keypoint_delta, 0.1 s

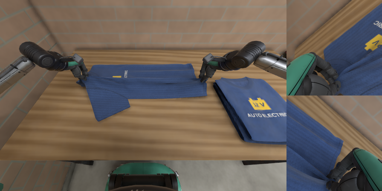R 302 374 391, -1 100 -1, 0 1 100, 0, tips 15 36 125, 22 49 125, 6 48 125, -12 47 122, -27 49 110. L -301 373 389, 1 100 -1, 0 -1 -100, 0, tips 18 -45 121, 20 -59 126, 5 -57 126, -12 -50 122, -28 -52 109. Base. Head 0 42. Camera 446, 0 80 60, 100 0 0

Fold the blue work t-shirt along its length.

R501477517500501501500501501t505541478i496477488m499489493r500500500l500500500 L500478517500499500500499500t503472484i499525489m500513494r500501500l500500500 B500500500
